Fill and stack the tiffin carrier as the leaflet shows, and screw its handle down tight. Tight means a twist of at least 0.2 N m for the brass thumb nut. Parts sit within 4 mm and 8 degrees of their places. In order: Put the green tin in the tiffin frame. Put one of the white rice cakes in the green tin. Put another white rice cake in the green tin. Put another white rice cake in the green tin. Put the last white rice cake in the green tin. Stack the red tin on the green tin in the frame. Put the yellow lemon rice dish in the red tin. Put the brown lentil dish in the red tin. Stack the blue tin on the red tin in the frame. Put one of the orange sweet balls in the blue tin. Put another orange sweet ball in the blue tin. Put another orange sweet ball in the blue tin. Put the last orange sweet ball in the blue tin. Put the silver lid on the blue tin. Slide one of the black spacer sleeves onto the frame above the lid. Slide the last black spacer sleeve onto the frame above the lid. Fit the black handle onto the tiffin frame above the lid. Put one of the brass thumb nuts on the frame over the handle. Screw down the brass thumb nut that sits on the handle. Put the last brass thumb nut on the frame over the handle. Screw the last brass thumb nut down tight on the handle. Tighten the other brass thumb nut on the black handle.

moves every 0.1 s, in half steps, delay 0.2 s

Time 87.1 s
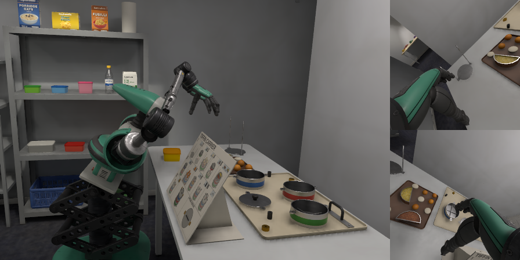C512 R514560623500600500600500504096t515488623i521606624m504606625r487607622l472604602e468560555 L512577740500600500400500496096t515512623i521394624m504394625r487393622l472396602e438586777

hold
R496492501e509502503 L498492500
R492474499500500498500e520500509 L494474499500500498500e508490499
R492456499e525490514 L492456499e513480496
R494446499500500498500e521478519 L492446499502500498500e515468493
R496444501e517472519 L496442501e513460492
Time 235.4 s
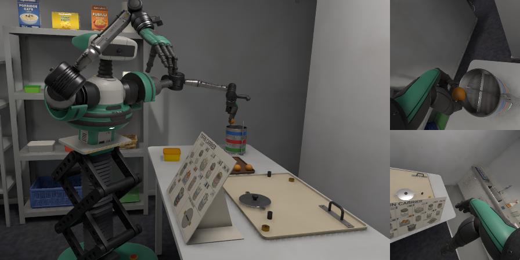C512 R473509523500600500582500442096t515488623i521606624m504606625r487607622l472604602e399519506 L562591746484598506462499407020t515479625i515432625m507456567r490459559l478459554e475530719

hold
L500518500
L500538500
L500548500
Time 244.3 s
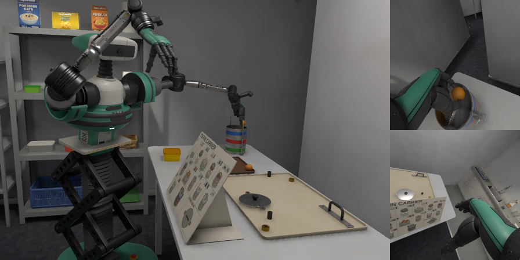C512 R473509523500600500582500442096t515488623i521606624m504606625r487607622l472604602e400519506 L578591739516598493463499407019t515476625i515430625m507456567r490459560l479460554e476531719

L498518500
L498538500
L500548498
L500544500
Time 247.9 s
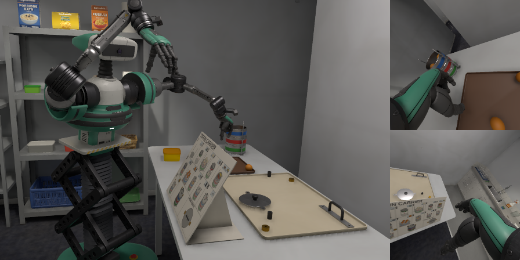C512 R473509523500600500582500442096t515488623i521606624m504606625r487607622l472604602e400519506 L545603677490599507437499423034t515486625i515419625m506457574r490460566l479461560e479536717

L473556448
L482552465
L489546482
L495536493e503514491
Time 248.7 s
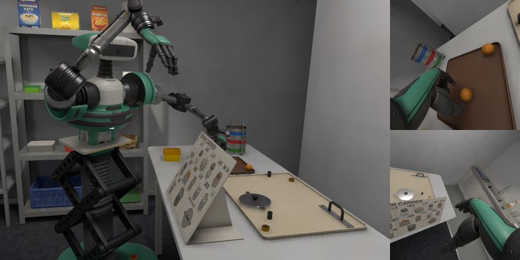C512 R473509523500600500582500443096t515488623i521606624m504606625r487607622l472604602e400519506 L535623659486599511433499426034t515486625i515419625m506457574r490460566l479461560e484560709

L500520502
L500538502t500497500i500503500
L500542500t500495500i500505500
L500532498i500505500
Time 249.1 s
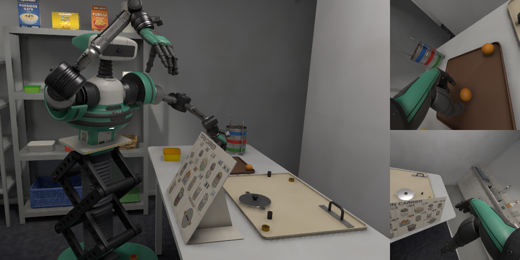C512 R473509523500600500582500442096t515488623i521606624m504606625r487607622l472604602e400519506 L535625659486599511433499426034t515486625i515419625m506457574r490460566l479461560e483560709

L500522500t500495500i500505500
L498512500t500496500i500505500
Lt500495500i500505500
Lt500495500i500505500
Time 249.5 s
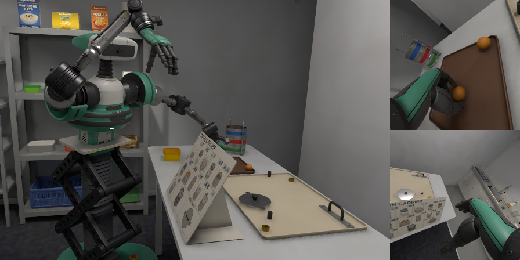C512 R473509523500600500582500442096t515488623i521606624m504606625r487607622l472604602e400519506 L535632659486598510433498426026t515481625i515425625m506457574r490460566l479461560e483563708

Lt500495500i500505500
Lt500498499i500503499
Lt500495499i500505499m500500498r500500498l500500498
Li501505499m500500497r500500497
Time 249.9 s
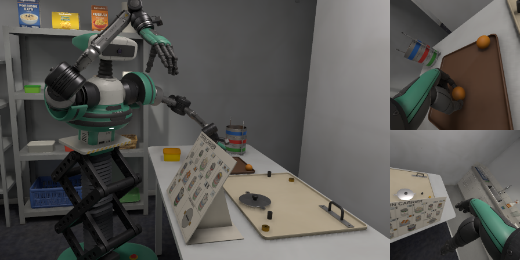C512 R473509523500600500582500442096t515488623i521606624m504606625r487607622l472604602e400519506 L535633659486599510433499426019t515477625i515429626m506457574r490460566l479461560e483564708

Lt501493499i501506499m500500497r500500497l500500497
Lm500500497r500500497
Lm500500497r500500497l501499498
Lt500494499m500500497l501499498
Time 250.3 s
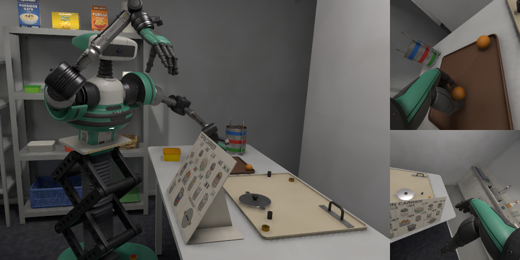C512 R473509523500600500582500442096t515488623i521606624m504606625r487607622l472604602e400519506 L535633659486599510433499426019t515477625i515430625m507456571r490460563l479461557e483564708

Li500506499m500500497r500499498l500499498
hold
L500494500
L500470502r500499499l500500499
L503440508
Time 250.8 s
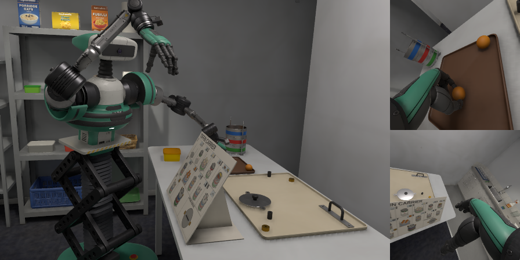C512 R473509523500600500582500442096t515488623i521606624m504606625r487607622l472604602e400519506 L535633659486599510433499426018t515476625i515430625m507456567r490459560l478460554e483564708

L510414525
L517404544
L524408561
L530422572500504500500
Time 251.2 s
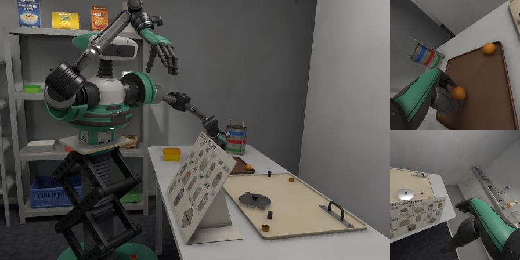C512 R473509523500600500582500442096t515488623i521606624m504606625r487607622l472604602e400519506 L537619663487599510433499426018t515476625i515430625m507456567r490459559l478460553e482552713

L533434578500524500500
L534442580500546500500e443356522
L535444589500558500500
L537446601500558500500
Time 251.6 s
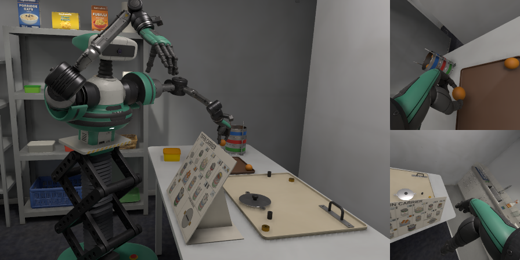C512 R473509523500600500582500443096t515488623i521606624m504606625r487607622l472604602e400519506 L543605676488599511427499431018t515476625i515430625m507456567r490459559l478460553e478533717

L541448611500554500500
L545452614498550500500
L547456614498548498500
L545460610500546498500
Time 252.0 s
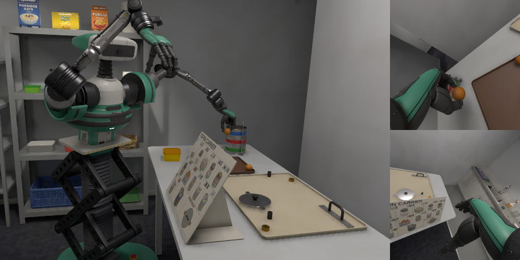C512 R473509523500600500582500442096t515488623i521606624m504606625r487607622l472604602e400519506 L552592700494599516404499471018t515476625i515430625m507456567r490459559l478460553e460508720

L540466603500546498500
L536470595500548500500
L536476591500550500500
L535480587500552500500
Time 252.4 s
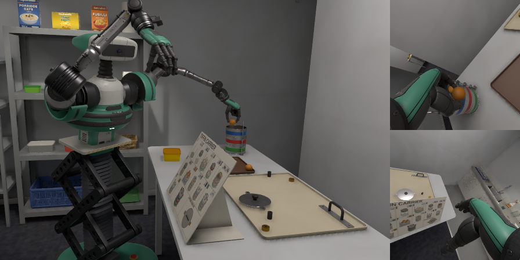C512 R473509523500600500582500443096t515488623i521606624m504606625r487607622l472604602e400519506 L561585720499599516400499500018t515476625i515430625m507456567r490459559l478460553e457511723

L535486585502544498500
L537496585502524498500
L530514572
L518538546
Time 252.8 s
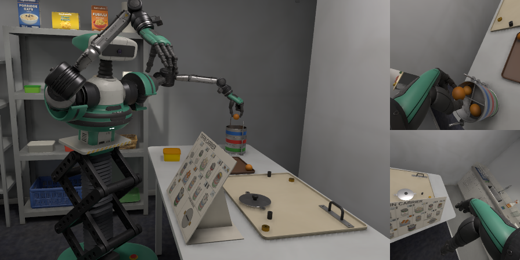C512 R473509523500600500582500443096t515488623i521606624m504606625r487607622l472604602e400519506 L570580739506599515406500534018t515476625i515430625m507456567r490459559l478460553e463527725

L508546525
L502542512
L499528504
L498514502
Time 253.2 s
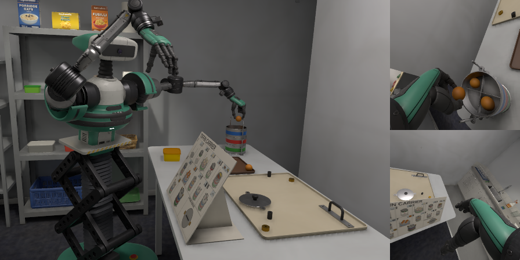C512 R473509523500600500582500442096t515488623i521606624m504606625r487607622l472604602e400519506 L574587749506599514407501537018t515476625i515430625m507456567r490459559l478460553e473536721

hold
hold
hold
L498518500
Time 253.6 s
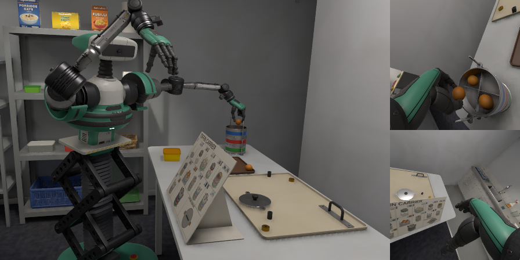C512 R473509523500600500582500442096t515488623i521606624m504606625r487607622l472604602e400519506 L574591750506599515407500537018t515476625i515430625m507456567r490459559l478460553e474536721

L498538498
L500546498
L500544500
L498538500
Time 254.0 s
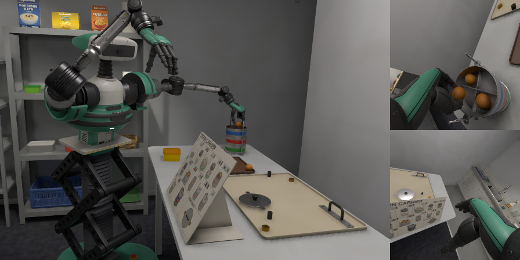C512 R473509523500600500582500442096t515488623i521606624m504606625r487607622l472604602e400519506 L574596750506599515407500537018t515476625i515430625m507456567r490459559l478460553e474537720

L498528500
L498520500
L500514500t500495499i501505499
L500508500t500498500i500502500
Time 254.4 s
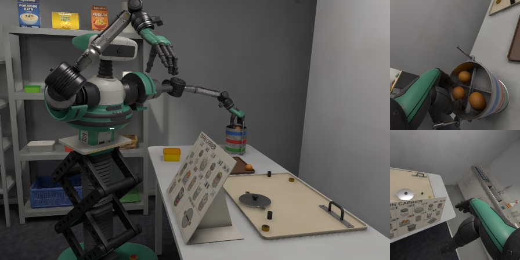C512 R473509523500600500582500442096t515488623i521606624m504606625r487607622l472604602e400519506 L574604750506599515407500537018t515476625i515430625m507456567r490459559l478460553e475539720

Lt500501500i500499500
L500498500t500501500i500499500
Lt500502500i500498500
Lt500503500i500498500
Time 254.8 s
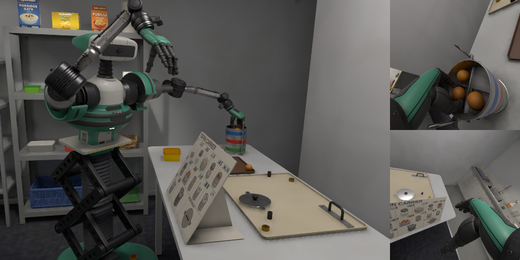C512 R473509523500600500582500442096t515488623i521606624m504606625r487607622l472604602e400519506 L574605750506599515407500537020t515478625i515429626m507456567r490459559l478460553e476540719

Lt500505500i500495500m500500501r500500501l500500501
Lt500504500i500496500m500500504r500501503l500500502
Lt500502500i500498500m500500505r500501505
L498494500m500500505r500501505l500500502
L500470500r500500502
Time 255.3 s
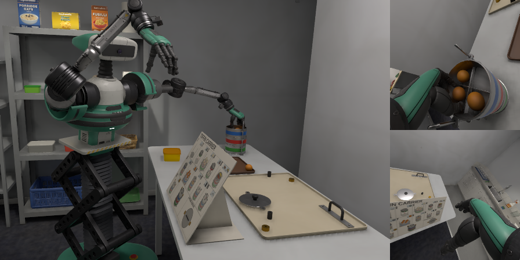C512 R473509523500600500582500442096t515488623i521606624m504606625r487607622l472604602e400519506 L574605750506599515407500537027t515482625i515424626m507457569r490459561l478460555e476540719

L500440498m500500502r500500502l500500502
L500416486
L501404467t500501500i500498500l500500502
L501416433498498500500t500504500i500495500l501501502
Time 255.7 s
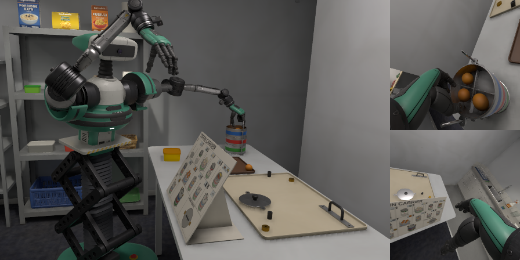C512 R473509523500600500582500442096t515488623i521606624m504606625r487607622l472604602e400519506 L574594749507599515407500537027t515483625i515424626m507457574r490460566l478460557e473536721

L502440400496494503500
L504468382490480504500
L505490375483466505500
L505506375480462503500
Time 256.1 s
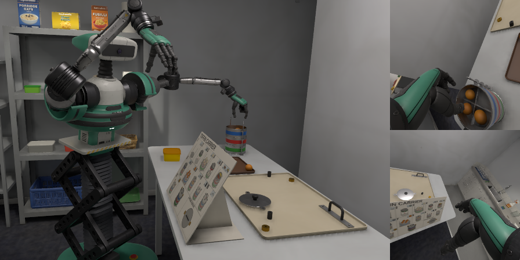C512 R473509523500600500582500442096t515488623i521606624m504606625r487607622l472604602e400519506 L574581733505599514406500533033t514486625i515420626m507457574r490460566l479461559e468530723

L505516375482466503500
L504522376484470503500
L504528376484472501500
L502532378484472499500
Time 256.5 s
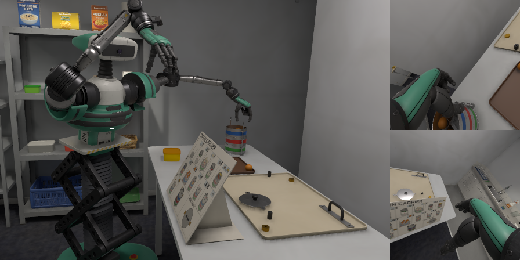C512 R473509523500600500582500442096t515488623i521606624m504606625r487607622l472604602e400519506 L575583706500600502400500509034t514486625i515419626m507457574r490460566l479461559e467525723

L502536380484470499500
L503542382481464497500
L501550386481462497500
L502562392485472496500
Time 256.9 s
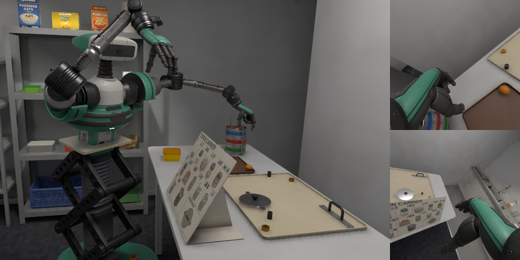C512 R473509523500600500582500442096t515488623i521606624m504606625r487607622l472604602e400519506 L575590680501600490401500487034t514486625i515419626m507457574r490460566l479461559e473530720

L502570400491484497500
L501578419
L502580439
L502576461
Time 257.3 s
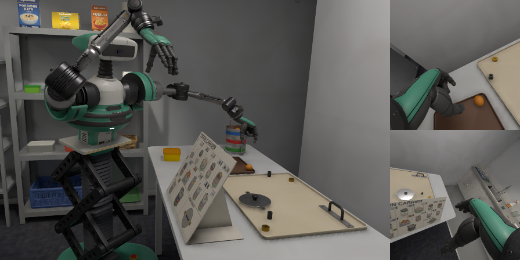C512 R473509523500600500582500442096t515488623i521606624m504606625r487607622l472604602e400519506 L575604657504598482405499470034t515486625i515419626m507457574r490460566l479461559e482545714

L498568478e509528482
L499554492
L500538498
L498522502
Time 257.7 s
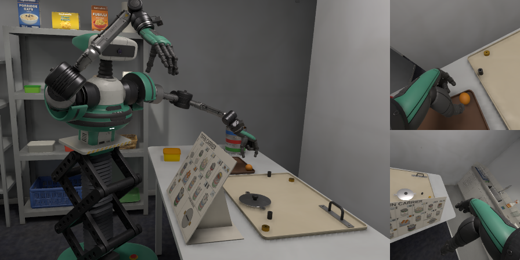C512 R473509523500600500582500443096t515488623i521606624m504606625r487607622l472604602e400519506 L575620649504598482405499470034t515486625i515419626m507457574r490460566l479461559e486555708

hold
hold
hold
L500518500
L500538500t500496500i500503500
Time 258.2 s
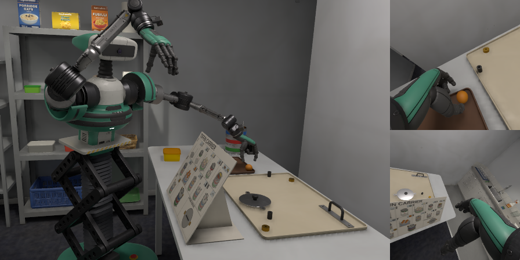C512 R473509523500600500582500442096t515488623i521606624m504606625r487607622l472604602e400519506 L575623649505598482405499470034t515486625i515419626m507457574r490460566l479461559e486557707

L500542500t500494500i500505500
L500532500t500494500i500505500
L498520500t500495500i500506500
L498512500t500495500i500506500
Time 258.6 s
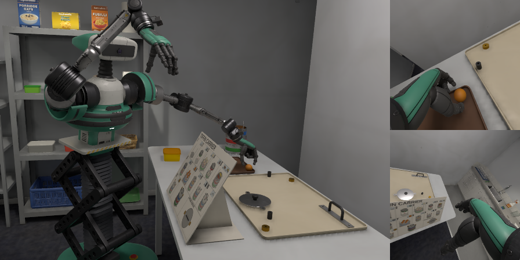C512 R473509523500600500582500442096t515488623i521606624m504606625r487607622l472604602e400519506 L575630649504598482405499470028t515482625i515423626m507457574r490460566l479461559e487560705

Lt500495500i500506500
Lt500495500i500506500
Lt501497499i501504499
Lt501494498i501507498m500500498r500500498l500500498
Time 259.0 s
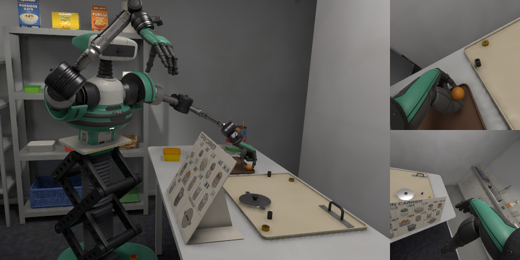C512 R473509523500600500582500442096t515488623i521606624m504606625r487607622l472604602e400519506 L575633649505598482405499470021t515478625i515428626m507457574r490460566l479461559e487561705

Lm500500497r500500497
Lt500492499i500507499m500500497l500500497
Li501507499m500500497r500500497
Lm500500497r500500497l501499498
hold
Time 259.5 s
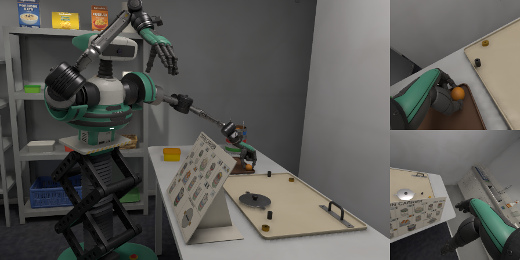C512 R473509523500600500582500442096t515488623i521606624m504606625r487607622l472604602e400519506 L575633649505598482405499470019t515477624i515430625m507456571r490460563l479461556e487561705

Lm500500497r500499498l500499498
hold
hold
L501470506
L499440516
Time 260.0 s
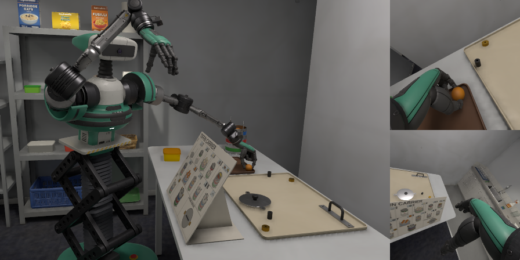C512 R473509523500600500582500442096t515488623i521606624m504606625r487607622l472604602e400519506 L575633649504598482405499470019t515477625i515430625m507456567r490459560l479459554e487561705

L497422545
L492420572500502500500
L489420593500516500500
L489424603500532502500
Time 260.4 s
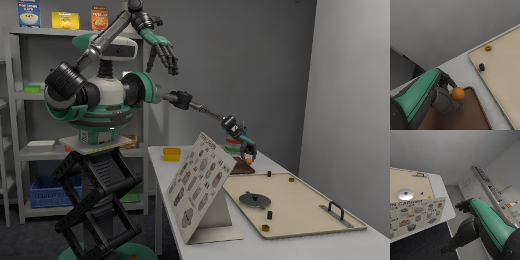C512 R473509523500600500582500442096t515488623i521606624m504606625r487607622l472604602e400519506 L575623654505598482405499470019t515477625i515430625m507456566r490459560l479459554e485554709

L488430610500538502500
L489430613498536500500e451414524
L489432615498532500500e449446523
L491432617500530500500
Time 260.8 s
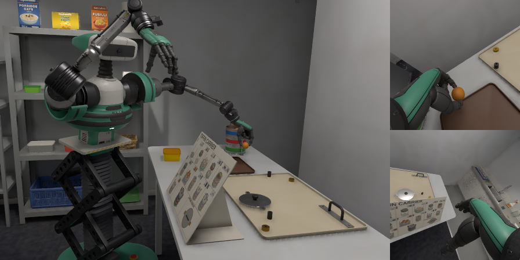C512 R473509523500600500582500443096t515488623i521606624m504606625r487607622l472604602e400519506 L573607675501598482401499488019t515477625i515430625m507456566r490459560l479459554e476532719

L489438617500530500500
L490440619498532500500
L489446617498538500500
L489450613500542500500
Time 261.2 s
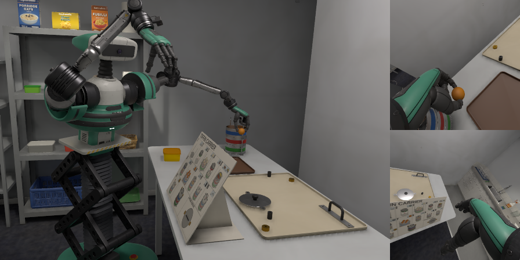C512 R473509523500600500582500442096t515488623i521606624m504606625r487607622l472604602e400519506 L571593699498598482400500510019t515477625i515430625m507456566r490459560l479459554e466525723

L489464605500530500500
L489482593500516500500
L493512566
L494536537
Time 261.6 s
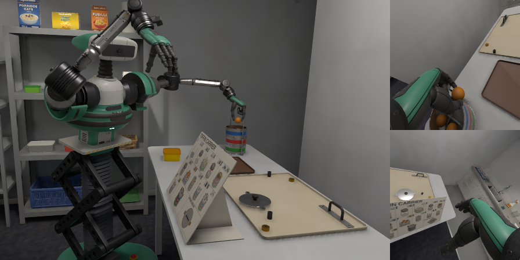C512 R473509523500600500582500442096t515488623i521606624m504606625r487607622l472604602e400519506 L569583724494598482406500535019t515477625i515430625m507456566r490459560l479459554e469531723

L496544515
L499536506
L500520500
hold
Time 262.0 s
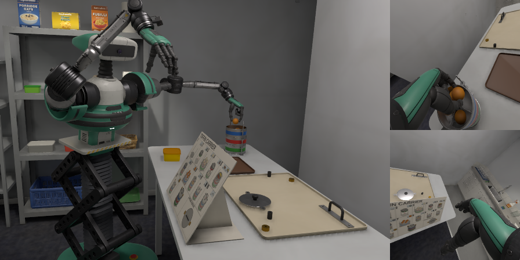C512 R473509523500600500582500443096t515488623i521606624m504606625r487607622l472604602e400519506 L567588734493598482407501537019t515477625i515430625m507456566r490459560l479459554e473535721

Lt502493499m500499500r499499499
hold
L500502500
L500520500
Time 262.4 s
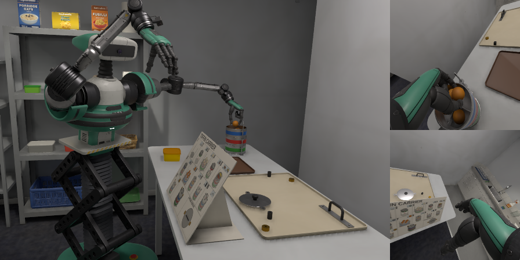C512 R473509523500600500582500442096t515488623i521606624m504606625r487607622l472604602e400519506 L567591734493598483407500537019t515477625i515430625m507456566r490458559l479459554e473536721

L500538500
L498546502
L498544502
L500536500
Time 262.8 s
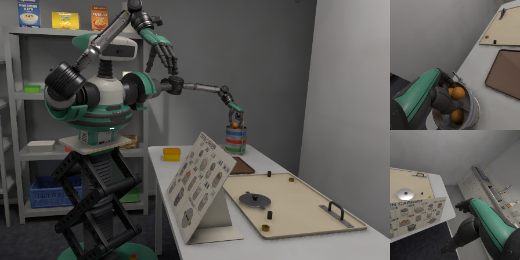C512 R473509523500600500582500442096t515488623i521606624m504606625r487607622l472604602e400519506 L568596734493598483407500537019t516477625i515430625m507456566r490458559l478459554e474537721

L500528500t499493498
L500522500
L500516500t500495499i501505499
Lt501498500i500502500
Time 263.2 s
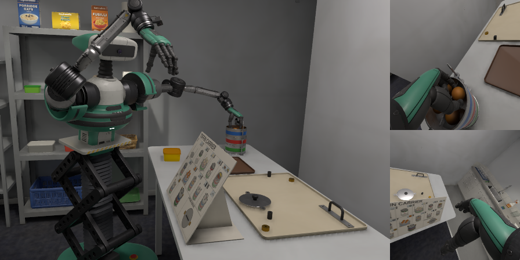C512 R473509523500600500582500442096t515488623i521606624m504606625r487607622l472604602e400519506 L567603734493598483407500537019t516477625i515430625m507456566r490458559l478459554e475539720

Lt501500500i500499500
Lt501501500i500498500
Lt501502500i500498500
Lt500502500i500497500
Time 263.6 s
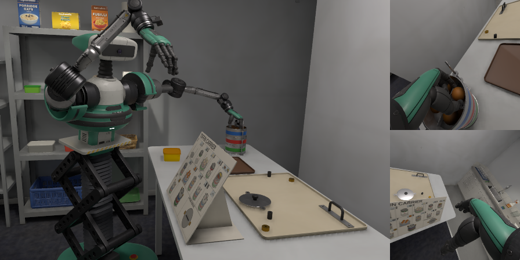C512 R473509523500600500582500442096t515488623i521606624m504606625r487607622l472604602e400519506 L567605734493598483407500537021t516478625i515429626m507456566r490458559l478459554e476540719

Lt500506500i500494500m500500501r500500501l500500501
Lt499506500i499493500m500501504r500500502l500500502
Li499493500m500501505r500499503
Lt498504500i499494500m499500505r500499503l500500502
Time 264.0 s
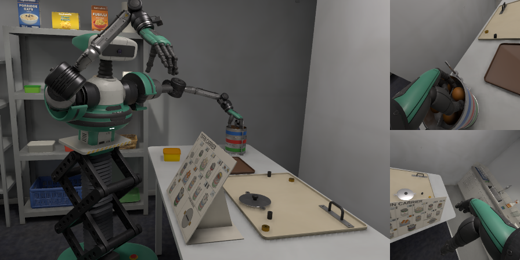C512 R473509523500600500582500442096t515488623i521606624m504606625r487607622l472604602e400519506 L567605734493598483407500537023t516480625i516428625m507456566r490458559l478459554e476540719

L500496502i499494500m499500504r500500502
L500476502t497503500m500500503r500500502l500500502
L500454500
L500436500t499499500i500503500r500501501
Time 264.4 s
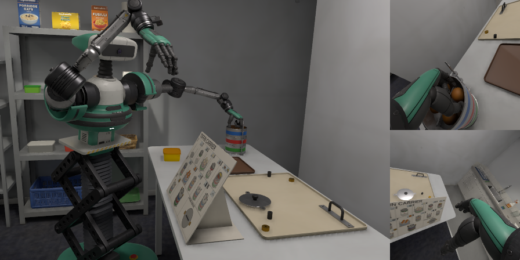C512 R473509523500600500582500442096t515488623i521606624m504606625r487607622l472604602e400519506 L567605734493598483407500537028t516482625i515424625m506456573r490458563l478459556e476539719

L498428500t501498500r500501501l501501501
L500434500
L500446500r500501501
L500460500i500501500l500501501
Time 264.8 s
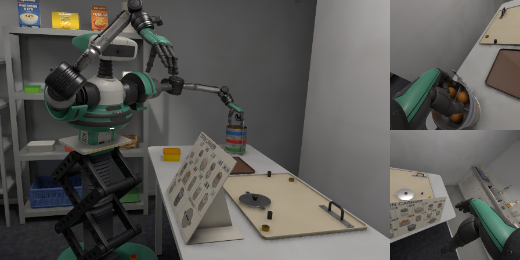C512 R473509523500600500582500442096t515488623i521606624m504606625r487607622l472604602e400519506 L567591734494598483407500537029t514483625i515423625m506456574r490459564l478460558e473535721

L500470500r500501501
L500482500
hold
Ll501500500
